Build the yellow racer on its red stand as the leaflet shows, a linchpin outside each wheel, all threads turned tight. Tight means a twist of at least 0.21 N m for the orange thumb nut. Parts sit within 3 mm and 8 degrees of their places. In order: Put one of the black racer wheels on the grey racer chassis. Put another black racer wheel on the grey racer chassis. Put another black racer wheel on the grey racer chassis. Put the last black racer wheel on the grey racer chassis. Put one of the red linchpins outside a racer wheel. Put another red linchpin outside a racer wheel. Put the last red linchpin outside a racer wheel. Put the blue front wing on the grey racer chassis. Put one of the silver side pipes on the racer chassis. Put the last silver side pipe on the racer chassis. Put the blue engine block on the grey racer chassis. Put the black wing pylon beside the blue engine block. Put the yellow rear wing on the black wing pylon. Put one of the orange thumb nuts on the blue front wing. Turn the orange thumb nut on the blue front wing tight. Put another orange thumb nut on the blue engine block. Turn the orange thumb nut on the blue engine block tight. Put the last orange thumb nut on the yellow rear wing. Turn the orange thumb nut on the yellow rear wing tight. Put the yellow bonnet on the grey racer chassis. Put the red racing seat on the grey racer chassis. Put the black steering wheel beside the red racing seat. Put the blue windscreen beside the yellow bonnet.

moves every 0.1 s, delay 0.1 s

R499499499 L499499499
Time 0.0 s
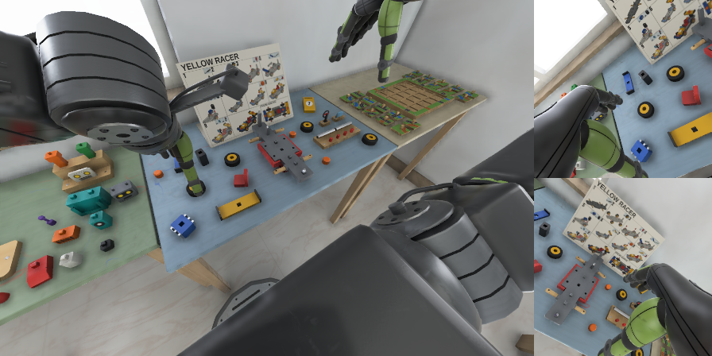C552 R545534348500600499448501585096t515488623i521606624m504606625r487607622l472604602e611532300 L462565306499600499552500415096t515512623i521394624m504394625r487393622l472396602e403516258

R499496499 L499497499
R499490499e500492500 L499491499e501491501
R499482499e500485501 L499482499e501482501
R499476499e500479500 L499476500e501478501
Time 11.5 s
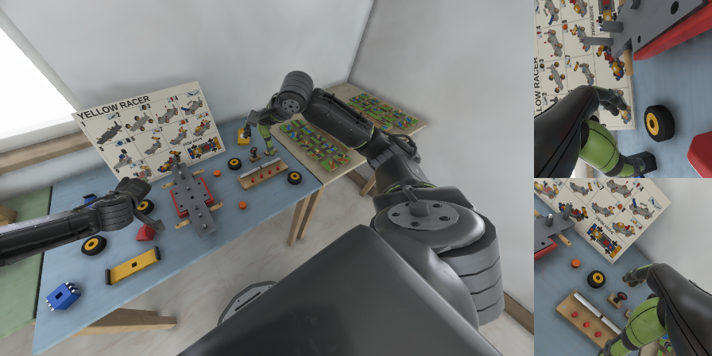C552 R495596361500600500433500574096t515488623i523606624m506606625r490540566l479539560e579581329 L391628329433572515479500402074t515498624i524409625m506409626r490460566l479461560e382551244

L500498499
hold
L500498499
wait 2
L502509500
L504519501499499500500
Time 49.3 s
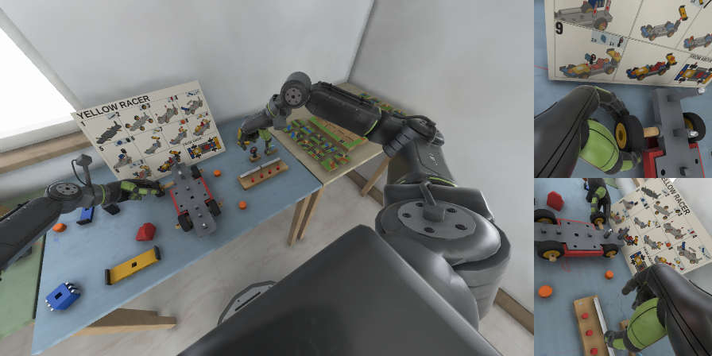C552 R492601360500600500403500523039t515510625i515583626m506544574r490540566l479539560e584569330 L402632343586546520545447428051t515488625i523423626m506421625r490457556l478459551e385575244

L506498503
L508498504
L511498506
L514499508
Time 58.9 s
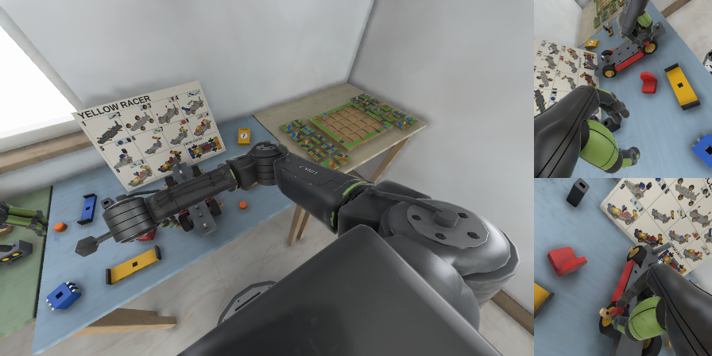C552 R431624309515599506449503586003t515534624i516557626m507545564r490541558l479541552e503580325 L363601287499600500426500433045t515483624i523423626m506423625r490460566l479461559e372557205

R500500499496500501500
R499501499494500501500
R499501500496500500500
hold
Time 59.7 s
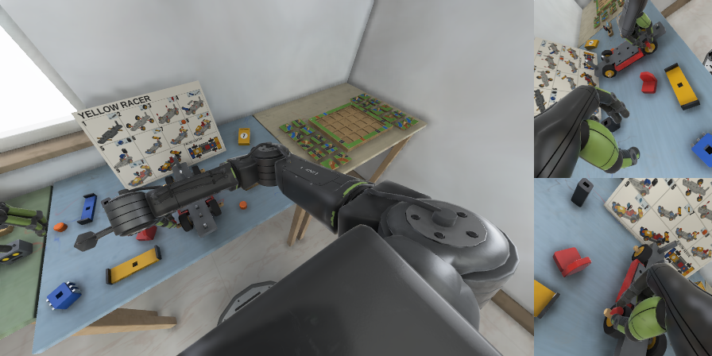C552 R431625309515599500449508586003t515534624i516557626m507545564r490541558l479541552e504581325 L363601287499600500426500433045t515483624i523423626m506423625r490460566l479461559e373557205

R503502502
R502502501
R501502500
R501502500
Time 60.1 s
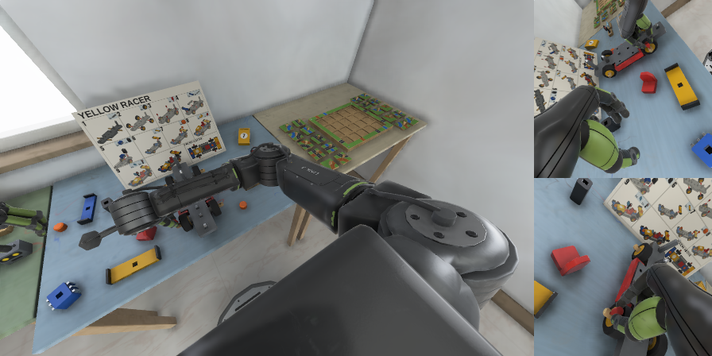C552 R431626309515599500449508586003t515534624i516557626m507545564r490541558l479541552e505582325 L363601287499600500426500433045t515483624i523423626m506423625r490460566l479461559e373557205

hold
hold
hold
R503501500498500503500
R504503501496500506500
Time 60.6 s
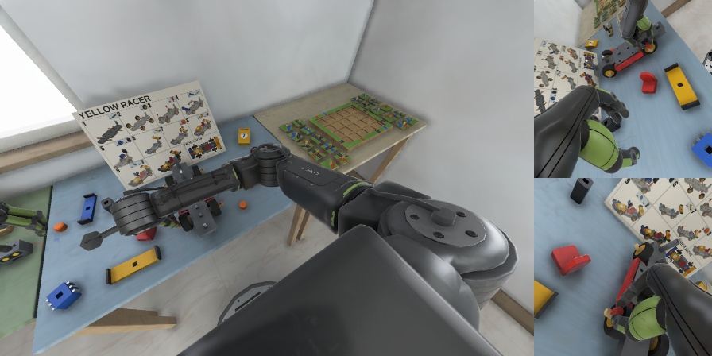C552 R431627309514599500449508586003t515534624i516557626m507545564r490541558l479541552e506583325 L363601287499600500426500433045t515483624i523423626m506423625r490460566l479461559e373557205

R505504501495500508500
R504503501495500508500t502507498i501492497r500501500
R503502500
R502500500499500502500
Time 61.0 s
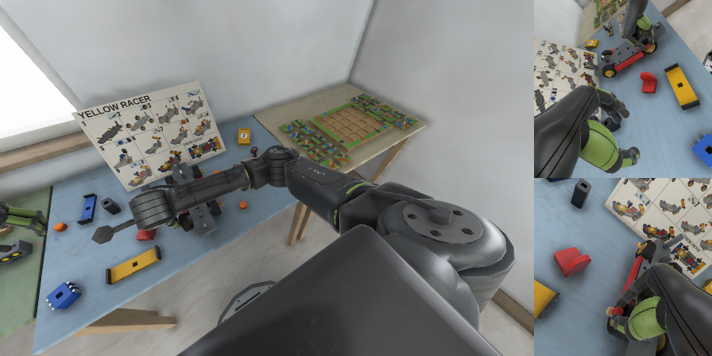C552 R432629310504600493448508585003t515533624i516557626m507545564r490542558l479541552e512586327 L363601287499600500426500433045t515483624i523423626m506423625r490460566l479461559e372557205

hold
R501499500500500500500
Rt501506499i501494499
Rt500502500i500498500
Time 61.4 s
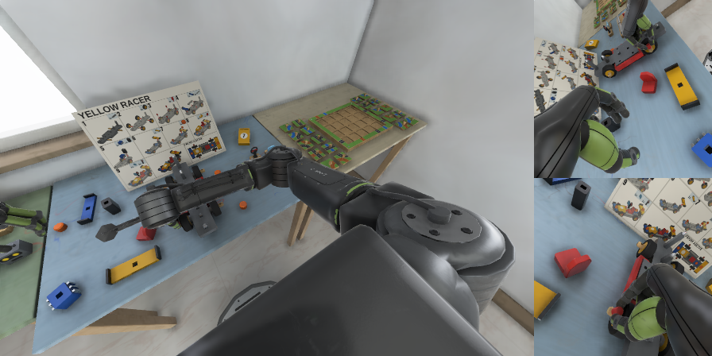C552 R432629310503600492448508585003t515533624i516557626m507545564r490542558l479541552e512586327 L363601287499600500426500433045t515483624i523423626m506423625r490460566l479461559e373557205

Rt500499500i500501500
Rt500497500i500503499
Rt500495499i499504499
Rt500496500
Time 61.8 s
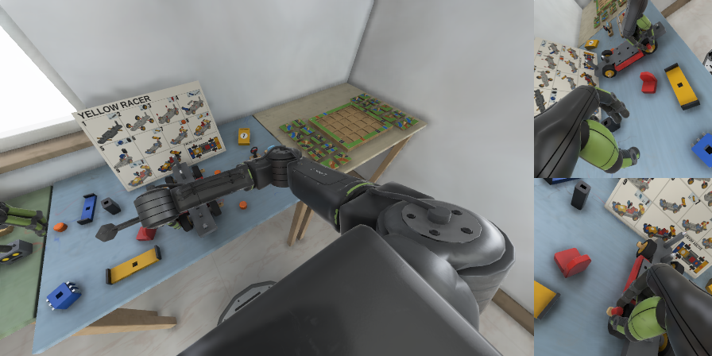C552 R432629310503600492448508585006t515531624i516559625m507545564r490542558l479541552e512586327 L363601287499600500426500433045t515483624i523423626m506423625r490460566l479461559e372557205

Rt500499500i499504500m500500502r500499502l500500502
Rm500499507r500497503
Ri500502500r500499506l500499505
Rm500501504r500500505
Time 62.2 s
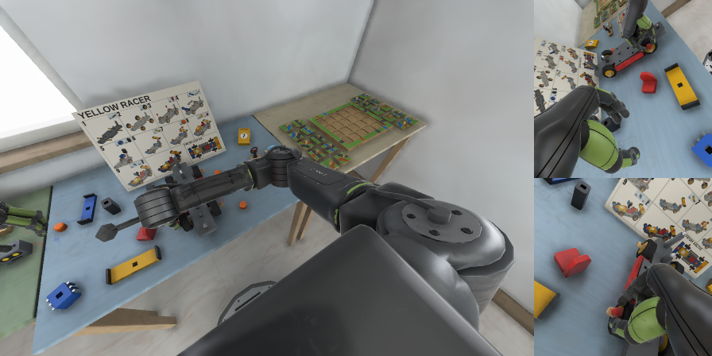C552 R432629310503600492448508585010t515529624i515564625m507544569r490540560l478541554e512586327 L363601287499600500426500433045t515483624i523423626m506423625r490460566l479461559e373557205

Rm500500502l501499504
Rm499500502r500500502
Rr500500502
R501496499m500500502
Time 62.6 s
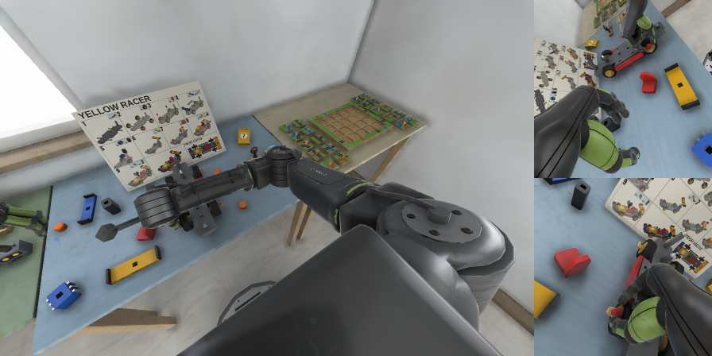C552 R432629310503600492448508585010t515529624i515564625m506544572r490540565l479539559e512586327 L363601287499600500426500433045t515483624i523423626m506423625r490460566l479461559e373557205

R501485499
R504474502500499500500e498486506
R519475514501494500500m500500501e519485516
R535482527501489501500e543488523
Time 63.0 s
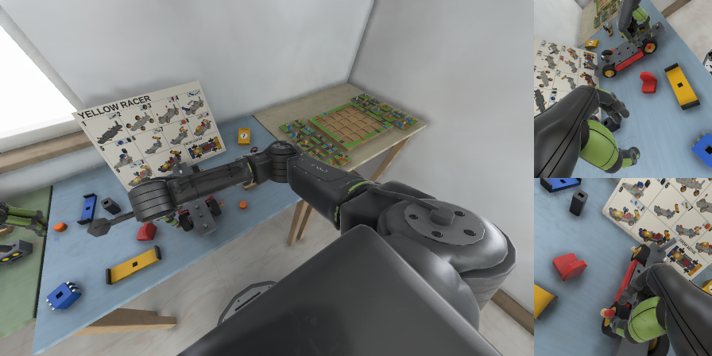C552 R435621312503600493445507583010t515529624i515564625m506544574r490540566l479539559e516582331 L363601287500600500426500433045t515483624i523423626m506423625r490460566l479461559e373557205

R545491536501485501500e562491524
R549497539501483501500t500499500i500501500e571491518
R550499540501483501500e575489511
R550500540501482501500
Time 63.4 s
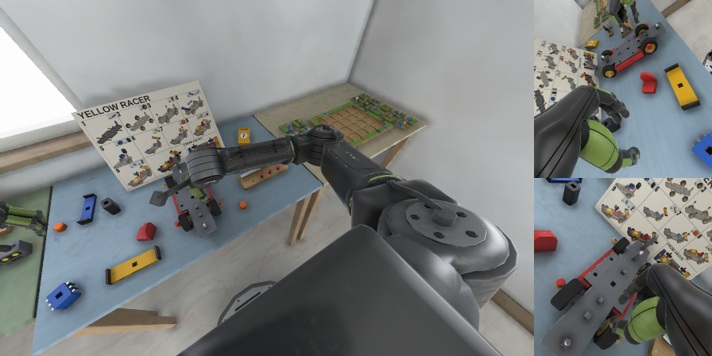C552 R455619329503600496426505567011t515529624i515565625m506544574r490540566l479539559e545577339 L363601287499600500426500433045t515483624i523423626m506423625r490460566l479461559e372557204

R551501540501482502500
R551501541501483502500
R550501541501483501500
R548501541502484501500t500499500
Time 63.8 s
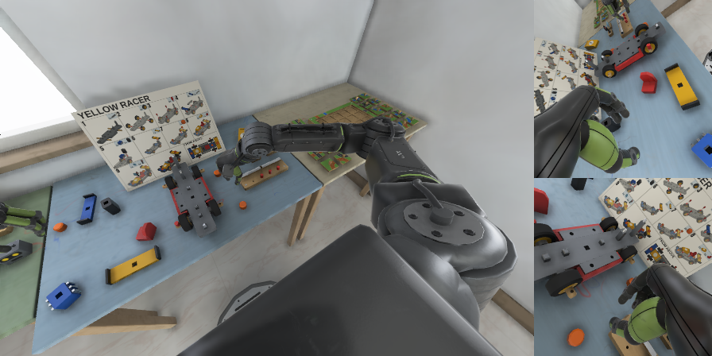C552 R477619348502600498411503545011t515528624i516565625m506544574r490540566l479539559e575570335 L363601286499600500426500433045t515483624i523423626m506423625r490460566l479461559e372557204

R545503539502485502500i500501500
R540505535502486502500
R530510525501489501500
R520514515501493500500
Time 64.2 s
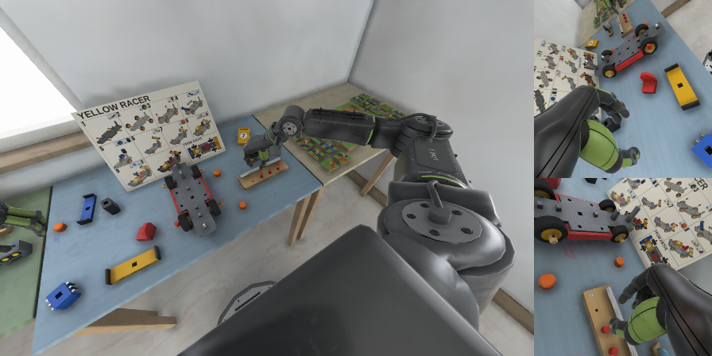C552 R494622362500600500403500526013t515527624i516566625m506544574r490540566l479539559e587567329 L363601287499600500426500433045t515483624i523423626m506423625r490460566l479461559e372557205

R510510507
hold
hold
hold
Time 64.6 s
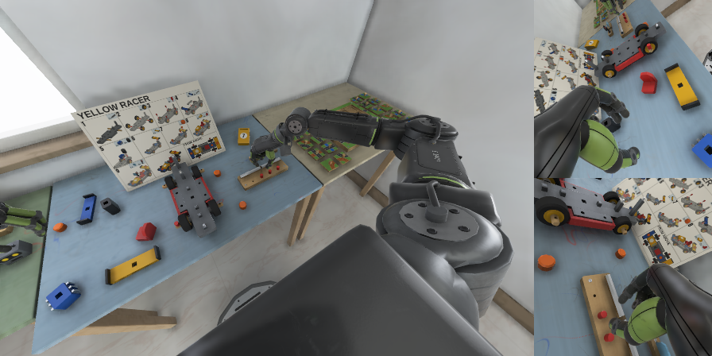C552 R497625364500600501403500523013t515527624i516566625m506544574r490540566l479539559e588567328 L363601287499600500426500433045t515483624i523423626m506423625r490460566l479461559e372557205

hold
hold
R500499499
hold
R500499499
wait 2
R500509499500499500500
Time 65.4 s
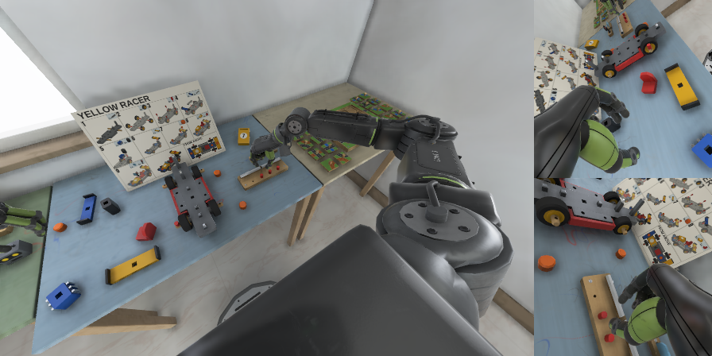C552 R497625364501600501403500523013t515527624i516566625m506544574r490540566l479539559e588567328 L363601287499600500426500433045t515483624i523423626m506423625r490460566l479461559e372557205

R499519500e495505502
R499523500500499499500e495505502
R500521500
R501519499
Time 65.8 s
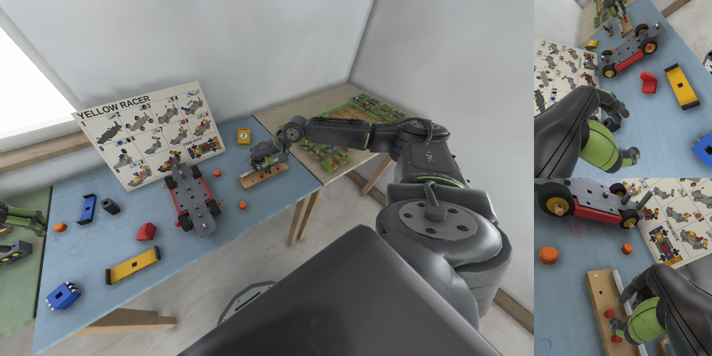C552 R496635364502600500402501521013t515527624i516566625m506544574r490540566l479539559e586570329 L363601287499600500426500433045t515483624i523423626m506423625r490460566l479461559e372557204

R501514499
R500507499
hold
hold
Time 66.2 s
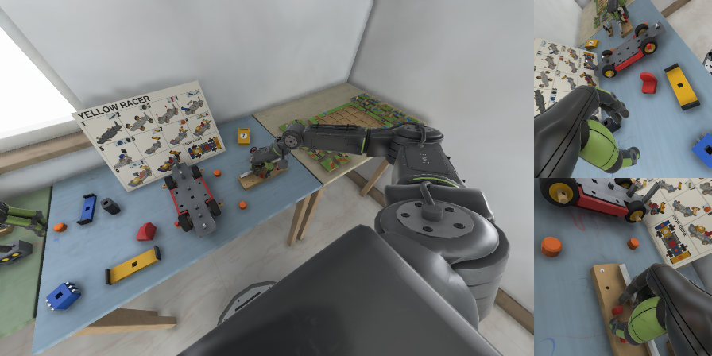C552 R496639364502600501402501521013t515527624i516566625m506544574r490540566l479539559e585571329 L363601287499600500426500433045t515483624i523423626m506423625r490460566l479461559e372557204

R501499500t500505500i500496500
hold
Rt500505500i500495500
Rt500504500i500495500
Rt500504500i500495500
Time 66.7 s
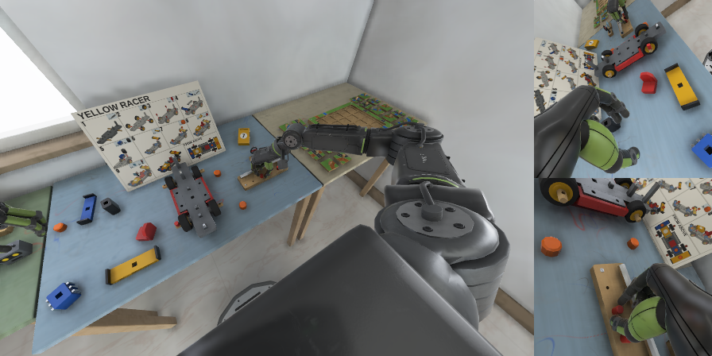C552 R496639364502600501402501521005t515533624i516561625m506544574r490540566l479539559e585571329 L363601287499600500426500433045t515483624i523423626m506423625r490460566l479461559e372557204

Rt500504500i501495500
Rt500501499i501497499
Rt500506498i501493498m500500498r500500498l500500499
Rt501507497i501493497m500500497r500500497l500500497
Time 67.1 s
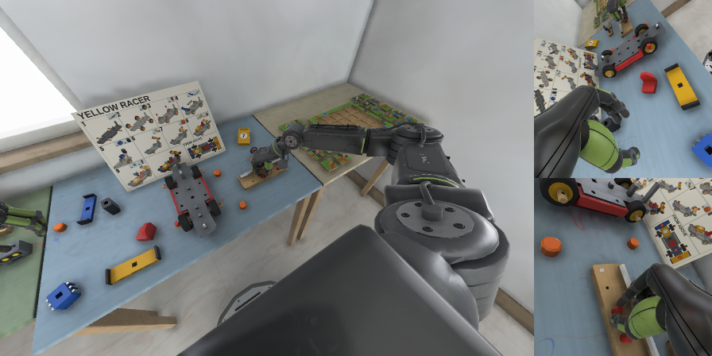C552 R496639364501600501402501522003t515534624i516559626m506544574r490540566l479539559e585571329 L363601287499600500426500433045t515483624i523423626m506423625r490460566l479461559e372557204

Rt501508498i501493498m500500497r500500497
Rm500500497r500500497l501500497
R501499499m500500497r500500497
Rm500500497r500500497l501501498
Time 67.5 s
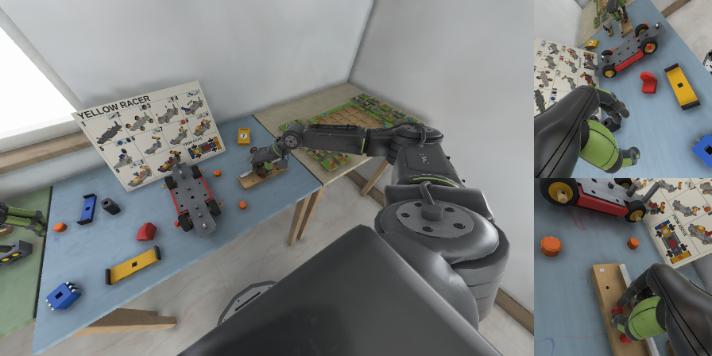C552 R496639364502600501402501522001t515535624i516559626m507544570r490540562l479539556e585571329 L363601287499600500426500433045t515483624i523423626m506423625r490460566l479461559e372557204

R501498499
R501494499t501506498i501492497m500500497r500501498l500501498
R501490499
R501487499
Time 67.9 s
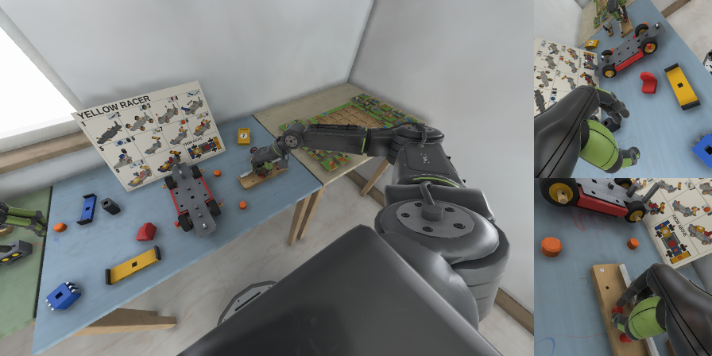C552 R496638364502600501402501522002t515535624i516558625m507544567r490541559l479541553e586571328 L363601287499600500426500433045t515483624i523423626m506423625r490460566l479461559e372557204

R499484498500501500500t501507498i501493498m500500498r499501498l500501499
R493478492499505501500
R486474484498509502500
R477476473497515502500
